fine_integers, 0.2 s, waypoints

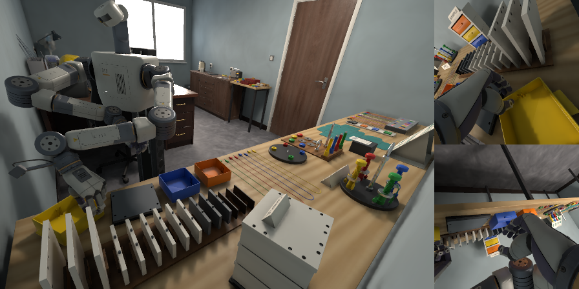R 341 239 910, 73 68 1, -48 52 -71, 27, tips 15 26 125, 21 67 125, 4 68 125, -12 69 122, -28 71 109. L 622 279 835, 0 1 -100, -10 -99 -1, 17, tips 15 -31 124, 23 -63 126, 6 -63 125, -10 -40 66, -21 -39 60. Base. Camera 956 738 1314, -87 -21 -44, -27 96 8
34108,23886,90956,-10906,11195,-304,2701,1519,2564,12451,2096,6749,12548,408,6779,12518,-1243,6871,12170,-2753,7071,10920,62231,27855,83477,-31316,1636,-57,1691,1523,-3084,12435,2329,-6282,12582,600,-6267,12523,-985,-4013,6623,-2125,-3915,5962,0,0,0

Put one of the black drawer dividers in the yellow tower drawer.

34105,23887,90962,-10903,11192,-302,2679,1535,2564,12455,2095,6767,12552,407,6794,12440,-1248,6901,12178,-2748,7056,10919,62192,27855,82743,-31315,1648,-81,1683,1532,-3067,12438,2326,-6276,12583,680,-6272,12532,-989,-4015,6687,-2061,-3867,5977,-6,2,0
